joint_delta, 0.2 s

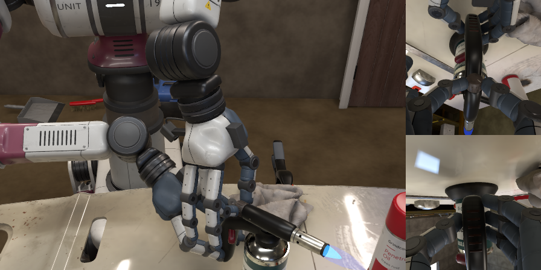R joints 70 14 92 101 13 50 150, 581 157 109, 62 60 -50, -70 72 0, 20, tips 0 -19 144, 23 18 146, 0 19 146, -23 17 146. L joints 149 -9 15 96 -35 -42 -6, 600 172 217, 21 29 -93, -67 73 8, 13, tips 0 18 145, 23 -78 145, 0 -13 144, -23 -78 145. Torso joints 180. Camera 1075 66 675, -81 9 -57, 12 99 0

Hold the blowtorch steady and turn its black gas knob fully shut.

R500500500500499500500485t500525488i500486495m500484494r500488496 L455463501415511375471487t500472485m500535480
